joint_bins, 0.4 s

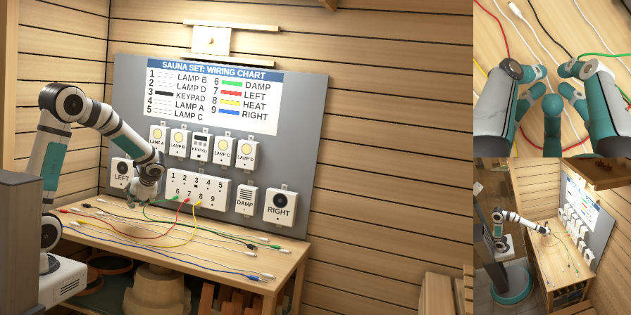R joints 16 5 119 52 49 36, 576 10 96, 42 50 -76, 21 -87 -46, 25, tips 0 -24 147, 24 -8 147, 9 13 147, 13 -17 93, -16 -5 147. Torso joints 588. Base. Camera -893 -927 609, 92 35 -17, 37 -92 11

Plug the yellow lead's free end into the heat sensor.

121 135 127 117 159 100 41 128 128 128 128 128 128 128 128 128 128 128 128 128 128 128 128 128 128 128
